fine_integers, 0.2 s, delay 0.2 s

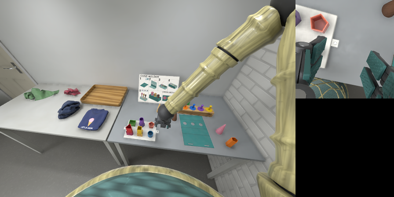R 551 -37 966, 33 0 -94, -3 -100 -1, 68. Base. Camera 134 11 1569, 74 10 -66, 13 -99 0
55053,-3698,96564,-30916,496,-5264,6845,0,0,0

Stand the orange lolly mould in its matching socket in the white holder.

55684,-13743,95391,-31004,964,-5135,6845,9,0,-2
